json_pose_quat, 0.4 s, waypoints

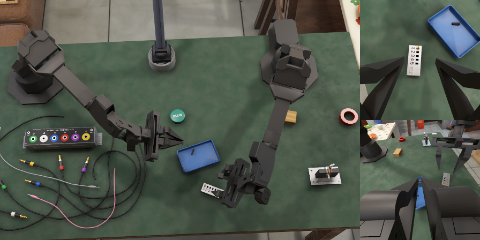R 402 52 169, 3 86 -52, 100 -5 -3, 5. L 512 171 63, -21 -49 -85, -92 40 0, 53. Camera 932 60 1441, -43 0 -90, 4 100 -2
{"right": {"position": [0.402, 0.052, 0.169], "rotation": [0.349, -0.638, -0.593, -0.347], "gripper": 0.005}, "left": {"position": [0.512, 0.171, 0.063], "rotation": [0.233, 0.527, -0.803, 0.151], "gripper": 0.053}}

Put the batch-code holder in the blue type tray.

{"right": {"position": [0.405, 0.051, 0.169], "rotation": [0.313, -0.650, -0.611, -0.325], "gripper": 0.000}, "left": {"position": [0.526, 0.179, 0.056], "rotation": [0.177, 0.535, -0.819, 0.113]}}
